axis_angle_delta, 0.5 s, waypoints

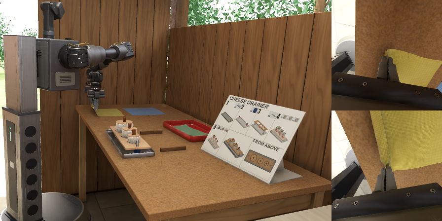R 381 5 54, 0 0 -100, 90 -44 0, 2. L 486 190 54, 0 0 -100, 89 -45 0, 2. Base. Camera -839 -1636 458, 75 63 -19, 65 -76 6

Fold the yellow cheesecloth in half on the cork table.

right position: 3.6 -2.2 2.9; rotation: -0.84 0.27 -0.47 0.1; gripper: 0.0
left position: 3.7 -2.0 2.9; rotation: 0.82 0.27 0.51 0.1; gripper: 0.0
base: 0.0 0.0 0.0
